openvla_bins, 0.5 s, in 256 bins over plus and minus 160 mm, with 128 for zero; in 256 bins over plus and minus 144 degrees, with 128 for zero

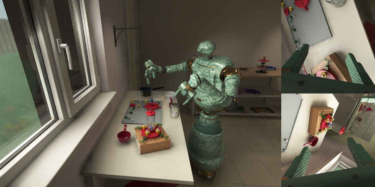R 94 -116 1385, 6 77 -63, 53 -56 -63, 75. L 281 38 1118, -31 61 73, 59 73 -35, 75. Base. Camera 1525, -4 -93 -37

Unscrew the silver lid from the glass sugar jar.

199 163 112 150 116 131 232 114 123 180 153 118 107 255 128 128 128
